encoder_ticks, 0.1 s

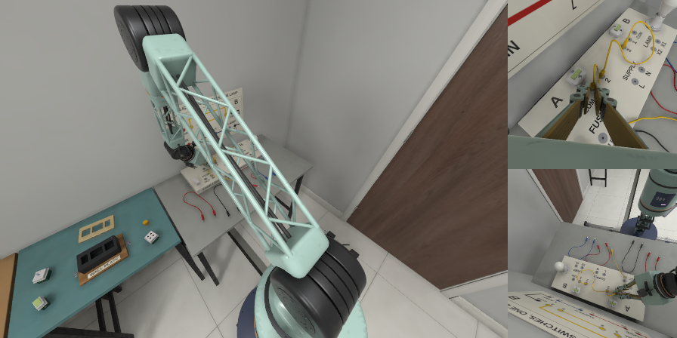R joints -1 54 107 90 -30 -33, 881 -154 871, 30 -49 -82, -87 -49 -3, 11. Torso joints 197. Base. Camera 43 157 1631, 55 -47 -69, -65 -76 0
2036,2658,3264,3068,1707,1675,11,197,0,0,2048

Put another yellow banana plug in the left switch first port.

2036,2657,3265,3067,1707,1677,0,197,0,0,2048
